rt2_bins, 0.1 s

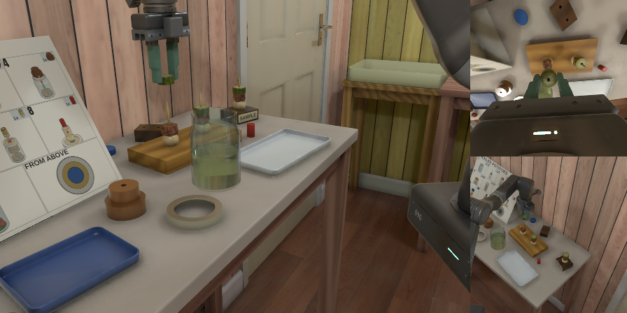R 655 -240 179, 0 0 -100, -66 -75 0, 34. Camera 551 628 340, -4 -93 -37, -100 5 -2

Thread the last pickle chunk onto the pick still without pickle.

0 128 128 128 128 128 128 180
